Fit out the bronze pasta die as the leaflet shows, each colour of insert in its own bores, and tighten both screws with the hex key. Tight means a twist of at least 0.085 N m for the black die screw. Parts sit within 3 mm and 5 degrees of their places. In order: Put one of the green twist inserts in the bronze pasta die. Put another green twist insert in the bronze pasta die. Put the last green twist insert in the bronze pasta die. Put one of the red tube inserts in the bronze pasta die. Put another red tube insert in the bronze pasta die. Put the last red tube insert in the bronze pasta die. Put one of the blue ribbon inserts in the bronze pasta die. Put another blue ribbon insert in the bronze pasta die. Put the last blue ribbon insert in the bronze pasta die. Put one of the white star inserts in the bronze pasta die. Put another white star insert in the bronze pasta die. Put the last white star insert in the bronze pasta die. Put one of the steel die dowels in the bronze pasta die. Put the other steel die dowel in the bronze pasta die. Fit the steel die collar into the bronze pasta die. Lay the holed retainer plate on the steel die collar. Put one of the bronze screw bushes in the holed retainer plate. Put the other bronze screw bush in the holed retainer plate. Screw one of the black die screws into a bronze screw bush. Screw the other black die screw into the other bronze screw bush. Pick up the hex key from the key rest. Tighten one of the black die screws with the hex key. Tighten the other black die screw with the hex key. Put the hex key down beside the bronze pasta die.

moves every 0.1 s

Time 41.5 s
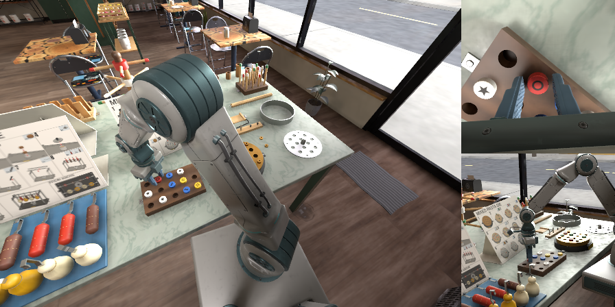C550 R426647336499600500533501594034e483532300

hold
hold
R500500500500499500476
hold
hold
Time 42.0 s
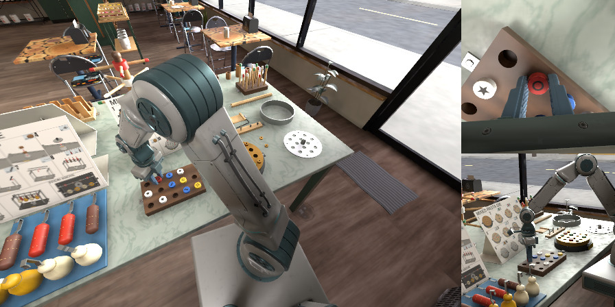C550 R426647336499600500533501595024e483532300

hold
R501498500
R501490500
R501480501
R508468502
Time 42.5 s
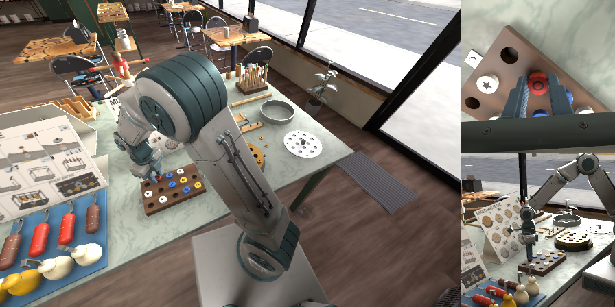C550 R426643336499600500533501595024e485531299

R519461505
R534470509
R545486512
R550495514
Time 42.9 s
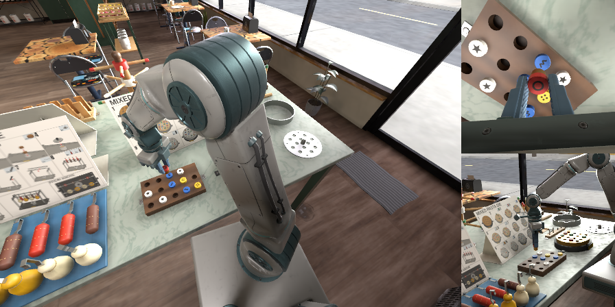C550 R440631340499600500533500595024e498524295

R551497514
R551498514
R551499514
R551499514
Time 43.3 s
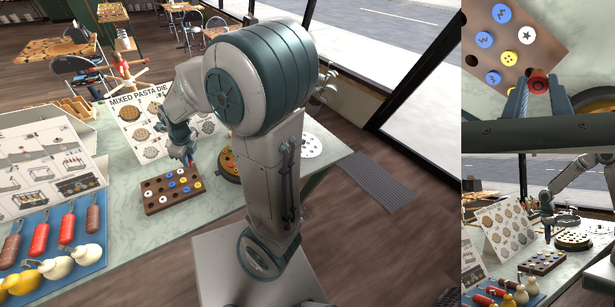C550 R462630346499600500533501595024e509521291

R551498514
R550498514
R551498513
R551499513
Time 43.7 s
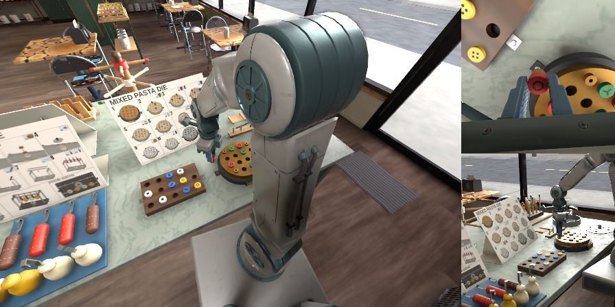C550 R485630352499600500533501595024e517519289

R551499514
R551498515
R551498514
R551499514
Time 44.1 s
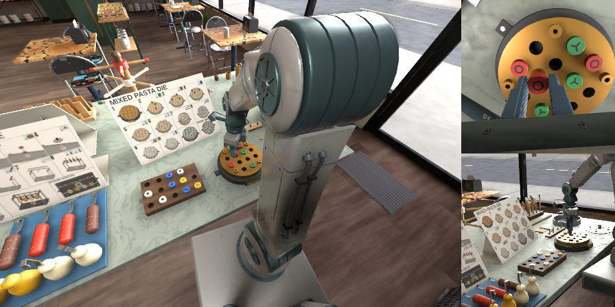C550 R507629358499600500533501595024e521519289

R549500514
R544503512
R536507510
R522513506
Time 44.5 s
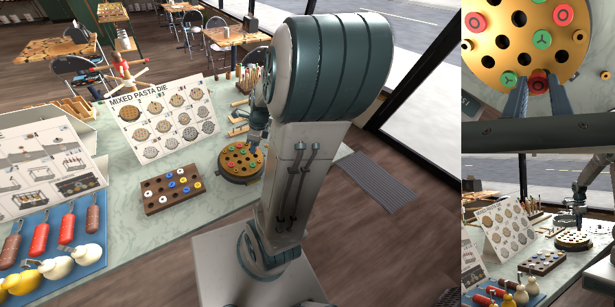C550 R527631363500600500533501595024e523520293

R508516502
R501511500
R500503500
hold
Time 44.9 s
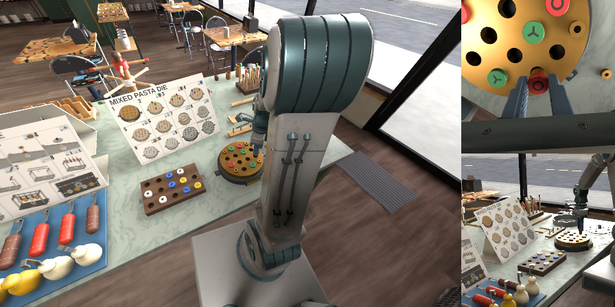C550 R529635364500600500533500595024e522520297

hold
R499502500
R499505500
R500509499
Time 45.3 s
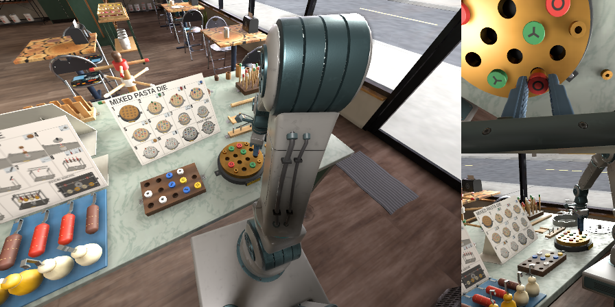C550 R529636364500600500533500595024e522521297

R500511499
R500512500
R500511500
R500506500e496501505
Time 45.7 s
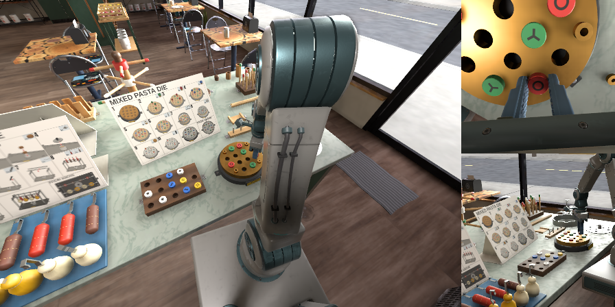C550 R529641363500600500533500595024e521522301

Re496500501
hold
hold
R500500500500501501510
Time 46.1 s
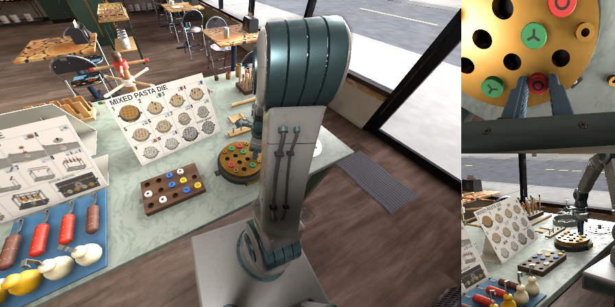C550 R529642364500600500533500595024e520522301

hold
R500499500
R500491500
R498483500
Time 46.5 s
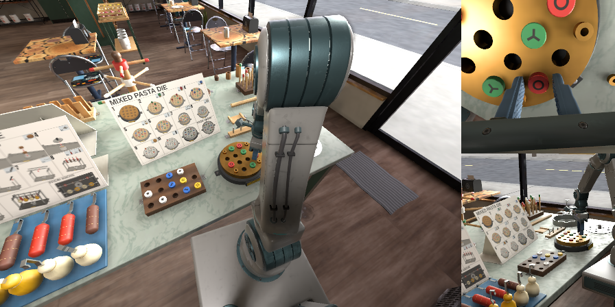C550 R529640363499600500533501594034e521521300

R489483497
R477487494
R464494490
R455499487
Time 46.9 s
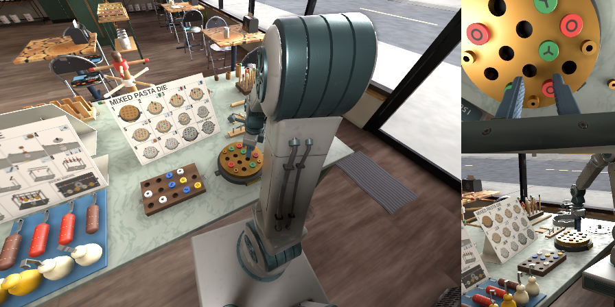C550 R519635361499600500533500594034e520520294

R451502486
R451502485
R452502483500500500500
R453502481
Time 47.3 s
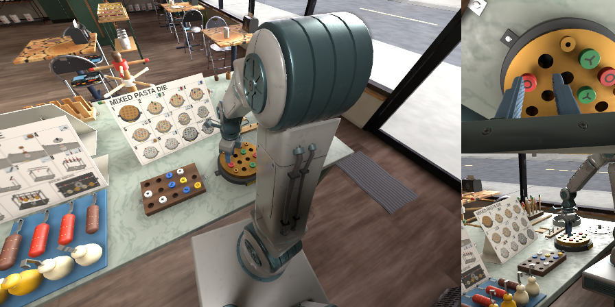C550 R498635354500600500533500594034e517519291

R455501477
R457501474
R459500471
R460500468
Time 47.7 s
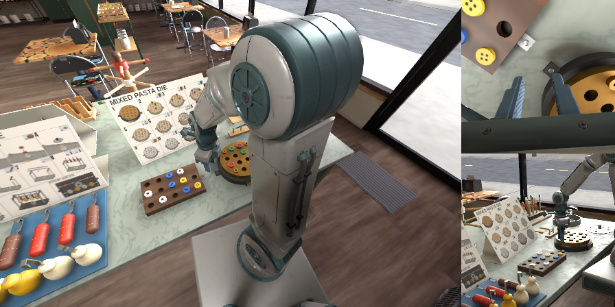C550 R478636344500600500533500594034e514519288

R461500466
R463501466500499500500
R467503469
R472507474
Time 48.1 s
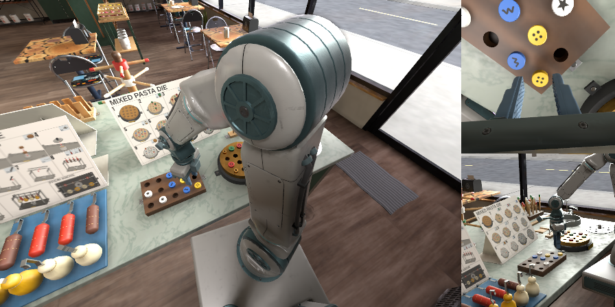C550 R462636329500600500533500594034e511519286

R482513484
R493516494
R499510499
R500503500
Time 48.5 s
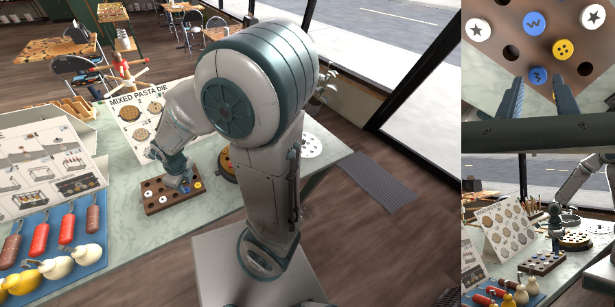C550 R457642325500600500533500594034e507521288

hold
hold
R500505500
R501509500
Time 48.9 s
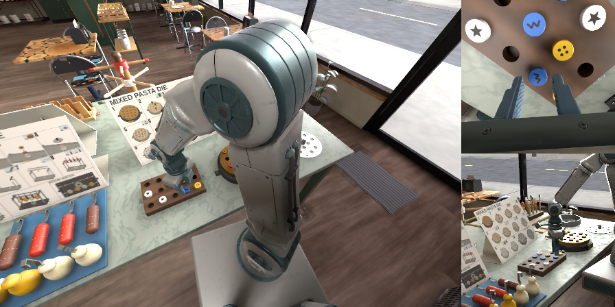C550 R457643325499600500533500595034e506521288

R501511500
R501511499
R500508499
R500504500
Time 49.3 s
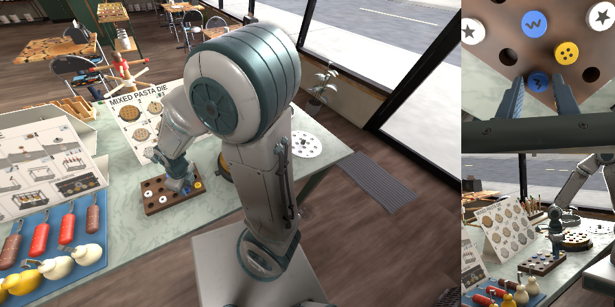C550 R457647325499600500533500595034e503522290

hold
hold
R500500500500501500476
hold
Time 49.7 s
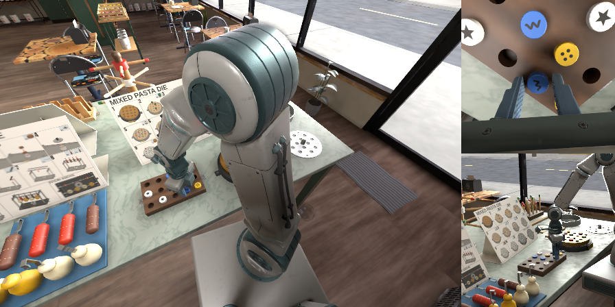C550 R457647325499600500533500594034e503522290

R500500500500500500500
hold
hold
hold
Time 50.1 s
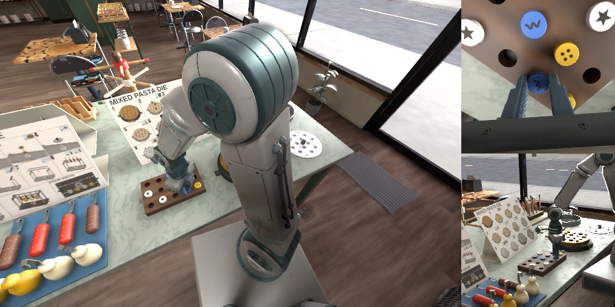C550 R457647325499600500533500594025e503522290

R500498500
R500491500
R501482501
R505470504
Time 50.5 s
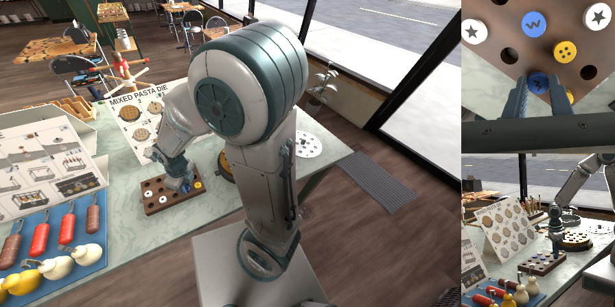C550 R457643325499600500533500594024e506521288

R511463510
R522470519
R531483527
R535492531
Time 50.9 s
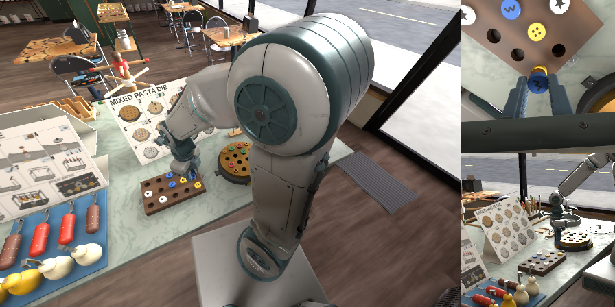C550 R466631332499600500533500594024e515519283

R536495532
R537497533
R537498533
R537498533
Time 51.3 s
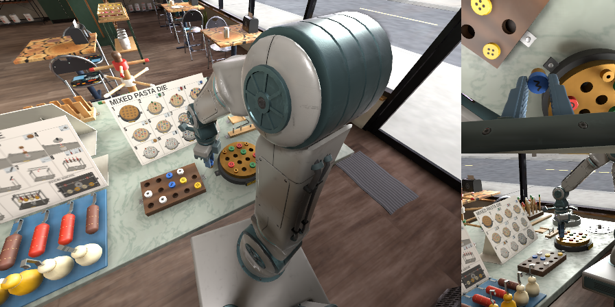C550 R483630347499600500533501594024e518519285

R536498531
R531502527
R524509521
R514513513
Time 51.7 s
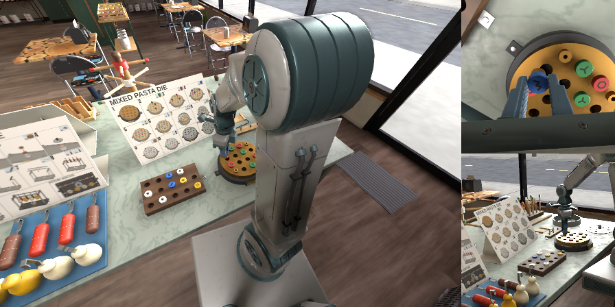C550 R496631358499600500533500594024e517520291

R506515505
R501509500
hold
hold
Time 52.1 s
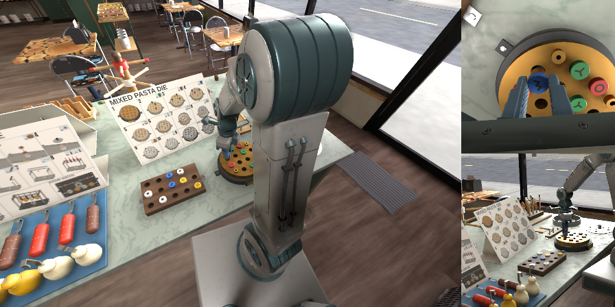C550 R498635359500600500533500594024e516520294

R500500500
hold
R499503500
R499505500
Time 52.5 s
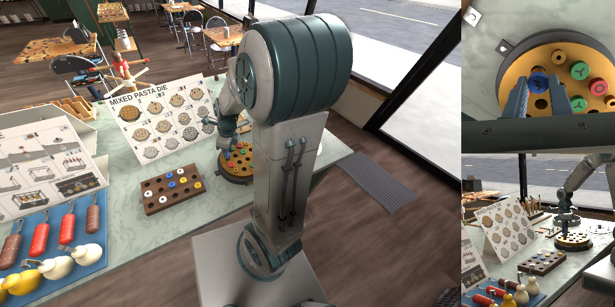C550 R497636360500600500533500594024e516520295

R499508501
R500510500e493502506
R500512500e492503506
R500511500
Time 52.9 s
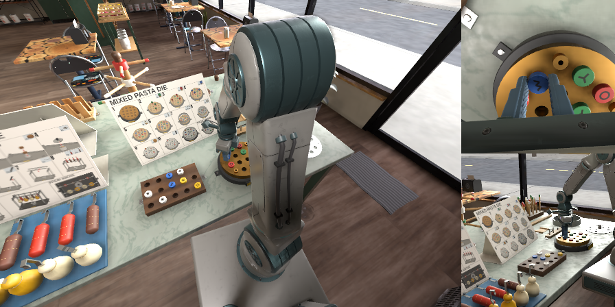C550 R497640360500600500533500594024e513521297

R500507500
hold
hold
R500501500500500500510
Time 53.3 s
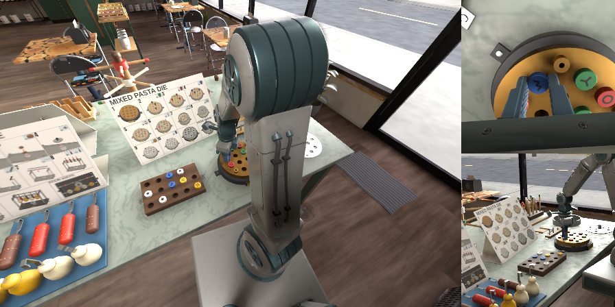C550 R497641360500600500533500594024e512522298

hold
hold
hold
R500495500
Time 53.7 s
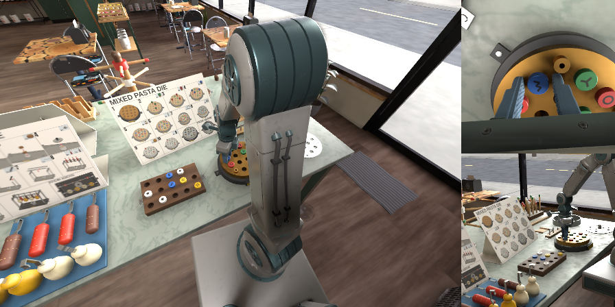C550 R497642360500600500533500594034e512522298

R500486500
R494481497
R484484491
R471491485
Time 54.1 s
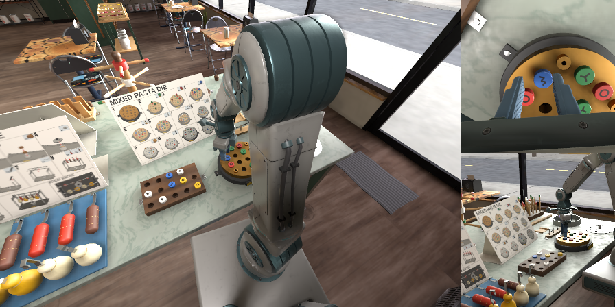C550 R494635358500600500533500594034e514520294

R460497479
R455500476
R454502475
R454502475
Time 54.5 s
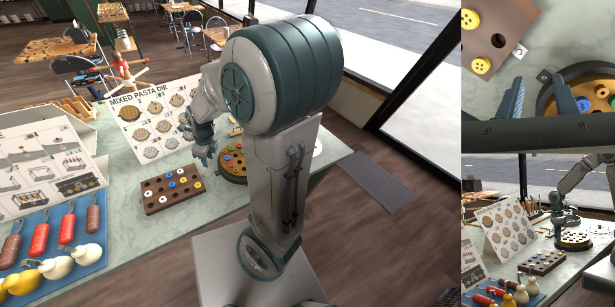C550 R475635348500600500533500594034e511520291

R454502475
R454501475
R453501475
R456504476
